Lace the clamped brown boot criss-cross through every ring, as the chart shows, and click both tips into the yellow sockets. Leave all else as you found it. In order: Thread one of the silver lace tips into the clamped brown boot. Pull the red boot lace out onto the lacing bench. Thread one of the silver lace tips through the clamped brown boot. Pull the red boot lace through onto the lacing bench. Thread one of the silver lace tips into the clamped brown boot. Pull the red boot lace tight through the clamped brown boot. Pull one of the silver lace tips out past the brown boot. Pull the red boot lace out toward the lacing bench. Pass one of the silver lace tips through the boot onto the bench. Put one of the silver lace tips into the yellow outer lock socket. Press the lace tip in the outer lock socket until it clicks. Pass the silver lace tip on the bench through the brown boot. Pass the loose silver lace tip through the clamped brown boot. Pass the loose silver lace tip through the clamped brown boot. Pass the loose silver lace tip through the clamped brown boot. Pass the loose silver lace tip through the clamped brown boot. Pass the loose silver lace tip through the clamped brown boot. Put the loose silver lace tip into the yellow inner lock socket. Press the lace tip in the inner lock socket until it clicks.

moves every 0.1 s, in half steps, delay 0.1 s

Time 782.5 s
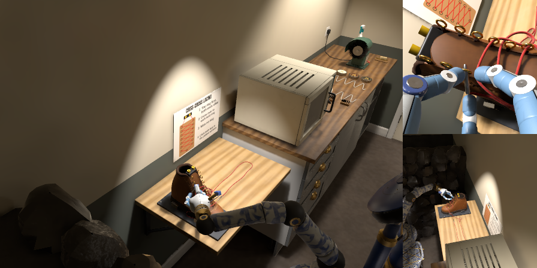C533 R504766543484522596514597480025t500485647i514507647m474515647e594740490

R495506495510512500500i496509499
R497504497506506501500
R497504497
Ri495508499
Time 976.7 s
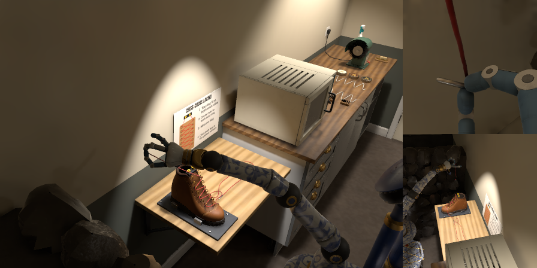C533 R454688509401497513487502401062t500400634i509498630m491500630e590725500

R491544490497504495500
R489560488494504493500
R487568487494506493500
R487568487494508493500
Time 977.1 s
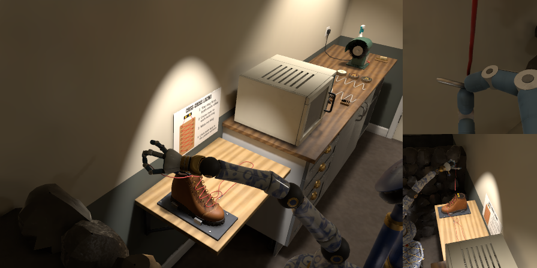C533 R453697507401501516484500401062t500400634i509498630m491500630e591724497

R489568488494508491500
R489570490494506491500
R491574490493506489500
R491578490493508489500
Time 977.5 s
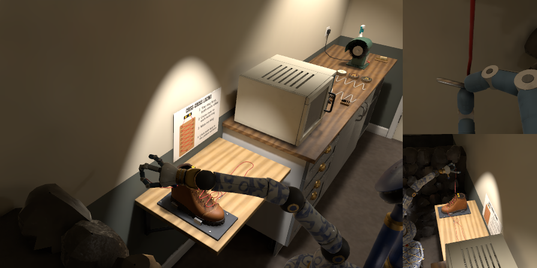C533 R450712505402507521479496402062t500400633i509498630m491500630e591724491

R494580491495508489500
R493578489495508489500
R494578491493508489500e488512484
R494580491493508489500
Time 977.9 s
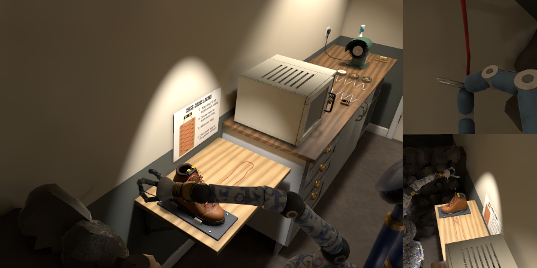C533 R449728504404515525474494404062t500400633i509498630m491500630e589725486

R494578493495508489500
R496576491495508489500
R496560493496508493500
R497540497497506495500
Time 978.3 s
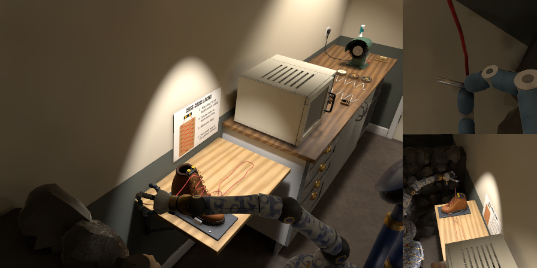C533 R447745502407524530468493406062t500400634i509498630m491500630e587728483

R500518498
hold
R500500500
hold
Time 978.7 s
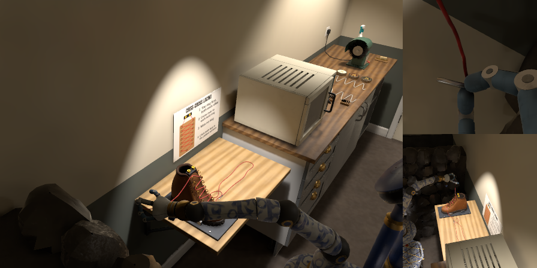C533 R447750501409526532465492407062t500400634i509498630m491500630e585730481

hold
hold
hold
hold
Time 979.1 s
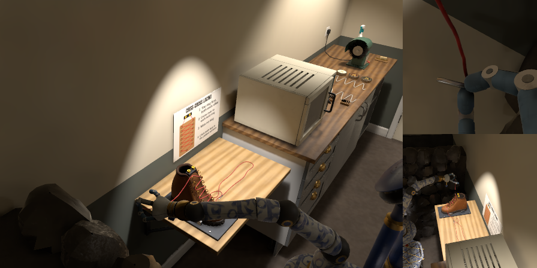C533 R447750501409526532465492407062t500400634i509498630m491500630e585730481

hold
hold
hold
hold
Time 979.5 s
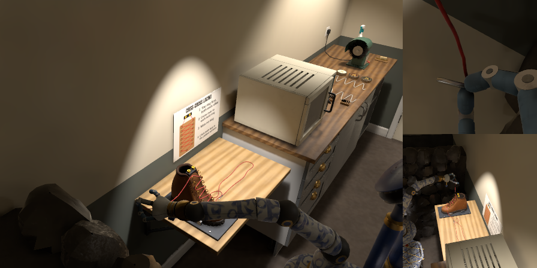C533 R447750501409526532465492407062t500400634i509498630m491500630e585730481

R506504492499502496500
R514510482496502493500
R522514470493504489500
R525516465493506487500
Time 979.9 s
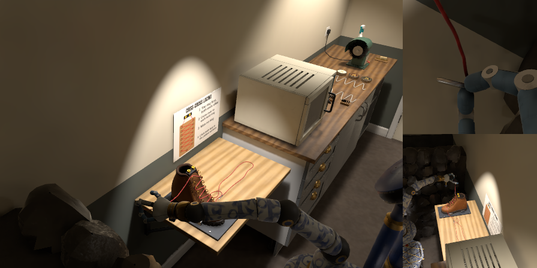C533 R448752500410529532464492407062t500400634i509498630m491500630e586729481

R526520463494506485500
R527522465494506485500
R527520465494508485500
R526518463494508485500
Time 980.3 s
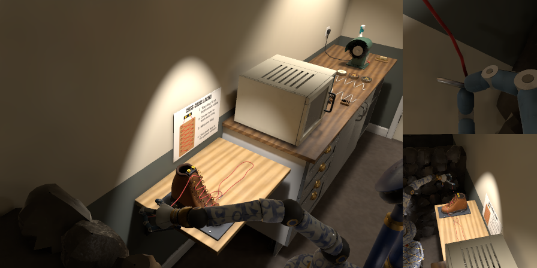C533 R454756493414539534460492409062t500400634i509498630m491500630e588727479

R526518463492506485500
R527520465493506487500
R522516470495506489500
R517514477498506490500
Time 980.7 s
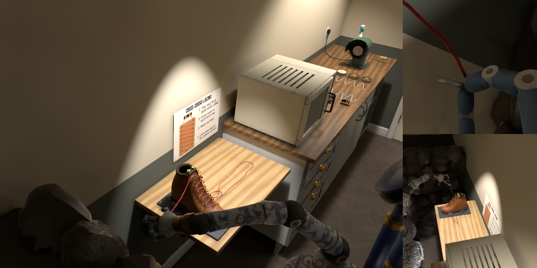C533 R459760485420549536455492411062t500400633i509498630m491500630e589727477

R509508488
hold
hold
hold
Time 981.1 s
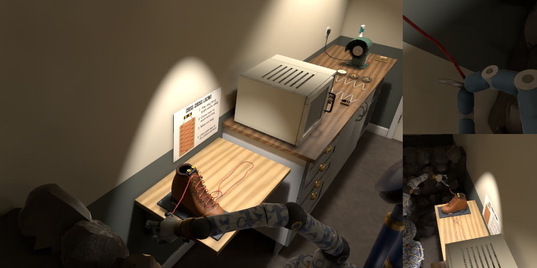C533 R462762482424552538452493413062t500400634i509498630m491500630e589727475

hold
hold
hold
hold
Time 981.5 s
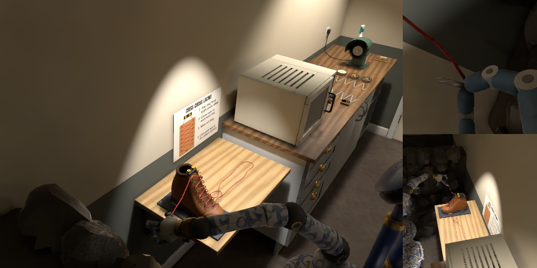C533 R462762482424552538452493413062t500400634i509498630m491500630e589727475

hold
hold
hold
hold
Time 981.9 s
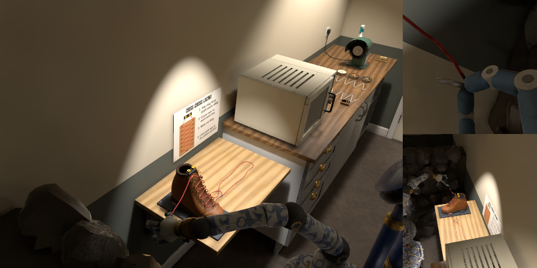C533 R462762482424552538452493413062t500400634i509498630m491500630e589727475

hold
hold
hold
hold
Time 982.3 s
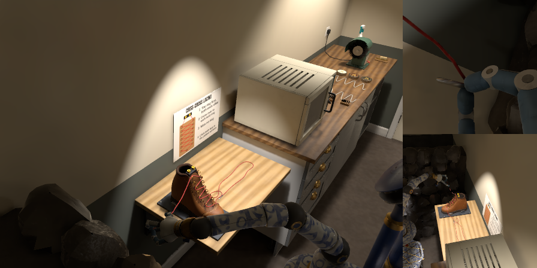C533 R462762482424552538452493413062t500400634i509498630m491500630e589727475

R499486502500498502500
R496470507501498506500
R493446514505494511500
R490426517506492515500
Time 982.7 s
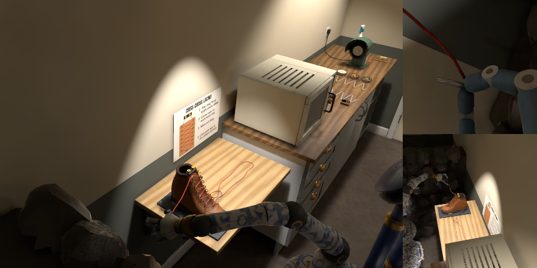C533 R461758483422550537453492412062t500400634i509498630m491500630e589727476

R488414519508492519500
R488410519508492519500
R487410522508490519500
R489408523509490521500
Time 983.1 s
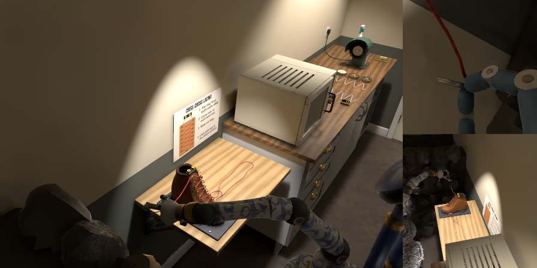C533 R458740487414538535460492409062t500400634i509498630m491500630e592724478

R489408523509490521500
R491412525510490518500
R496416528508488517500
R501418529508488517500
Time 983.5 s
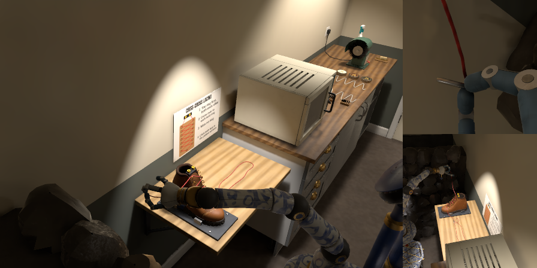C533 R456721492408524530467493406062t500400634i509498630m491500630e593722482

R503418530508486517500
R503420530508486515500
R503422532508488515500
R503426530508488515500
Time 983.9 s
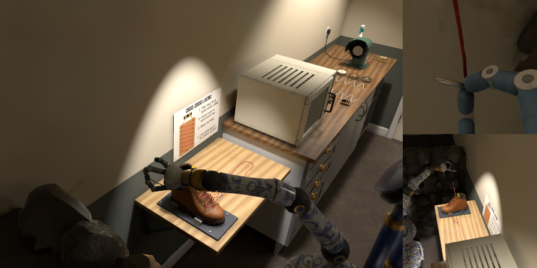C533 R456704498403512522477495403062t500400634i509498630m491500630e594721488

R501442522507490513500
R502460516504494509500
R502480508
hold
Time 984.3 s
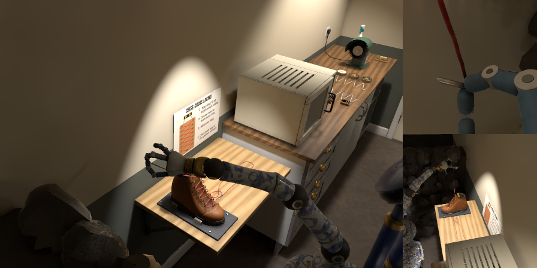C533 R457693502402504517483498402062t500400634i509498630m491500630e594721493

hold
hold
hold
hold
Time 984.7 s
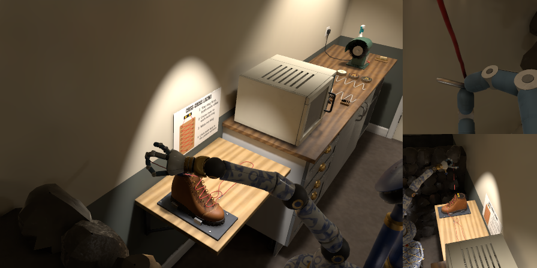C533 R457693502402504517483498401062t500400634i509498630m491500630e594721494

R495510495
R492524492500500498500
R487538487499502496500
R486542485499502496500
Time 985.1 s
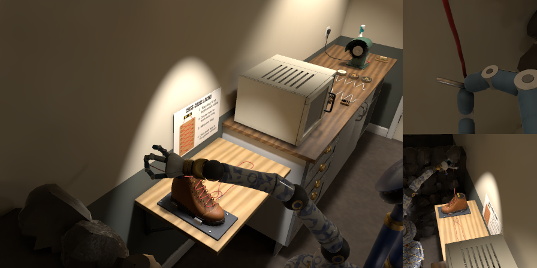C533 R456696501402505517483497402062t500400634i509498630m491500630e594721493

R485548481497502495500
R486548483497504495500
R486550485497504495500
R489552486497504495500
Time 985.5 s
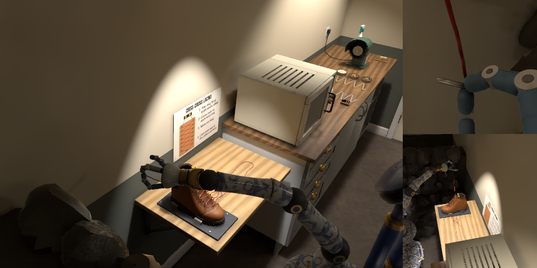C533 R453706497402508519481496402062t500400634i509498630m491500630e592722489

R491558490496506493500
R494564491496506491500
R494568493496506491500
R497566495496508491500
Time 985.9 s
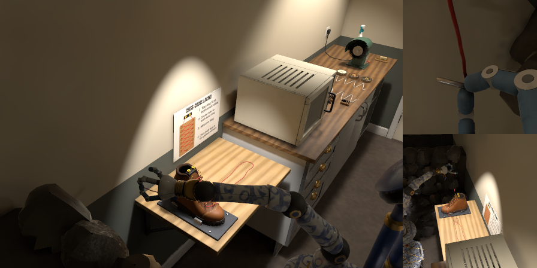C533 R451719495404514522477495403062t500400634i509498630m491500630e591723485

R497566495496508491500
R497566495496510491500
R497568497495510489500
R497568495495508489500
